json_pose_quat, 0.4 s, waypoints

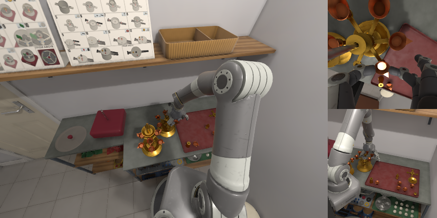R 503 232 160, 2 0 -100, 80 -59 1, 31, tips 0 -29 158, 30 95 176, 0 25 160, -30 95 176. Base. Head 18 50. Camera 13 180 908, 61 19 -77, 30 -95 0
{"arm": {"position": [0.503, 0.232, 0.160], "rotation": [0.003, 0.893, 0.451, 0.009], "gripper": 0.031, "thumb": [0.000, -0.029, 0.158], "index": [0.030, 0.095, 0.176], "middle": [0.000, 0.025, 0.160], "ring": [-0.030, 0.095, 0.176]}, "base": [0.000, 0.000, 0.000], "head": [0.308, 0.881]}

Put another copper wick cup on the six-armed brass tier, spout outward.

{"arm": {"position": [0.503, 0.232, 0.163], "gripper": 0.046, "thumb": [0.000, -0.037, 0.158], "index": [0.030, 0.104, 0.172], "middle": [0.000, 0.035, 0.160], "ring": [-0.030, 0.104, 0.172]}}
